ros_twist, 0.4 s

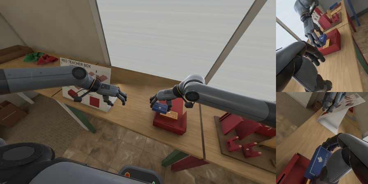R 459 -50 119, -3 0 -100, 19 98 0, 78, tips 16 1 124, 28 96 125, 6 96 125, -14 42 57. L 412 189 155, 5 -20 -98, -27 94 -21, 50, tips 17 -14 123, 27 -80 124, 6 -80 124, -13 -40 67. Base. Head 11 46. Camera 129 16 564, 68 14 -72, 20 -98 0

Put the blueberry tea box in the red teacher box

right_twist: {linear: {x: -0.071, y: -0.156, z: -0.058}, angular: {x: 0.01, y: 0.00, z: 0.06}}
right_gripper: {position: 0.063}
right_thumb: {thumb_x: 0.000, thumb_y: 0.000, thumb_z: 0.000}
right_index: {index_x: 0.000, index_y: 0.000, index_z: 0.000}
right_middle: {middle_x: 0.000, middle_y: 0.000, middle_z: 0.000}
right_ring: {ring_x: 0.000, ring_y: 0.000, ring_z: 0.000}
left_twist: {linear: {x: 0.000, y: 0.000, z: 0.000}, angular: {x: 0.00, y: 0.00, z: 0.00}}
left_gripper: {position: 0.050}
left_thumb: {thumb_x: 0.000, thumb_y: 0.000, thumb_z: 0.000}
left_index: {index_x: 0.000, index_y: 0.000, index_z: 0.000}
left_middle: {middle_x: 0.000, middle_y: 0.000, middle_z: 0.000}
left_ring: {ring_x: 0.000, ring_y: 0.000, ring_z: 0.000}
cmd_vel: {linear: {x: 0.000, y: 0.000}, angular: {z: 0.000}}
head: {pan: 0.00, tilt: 0.00}
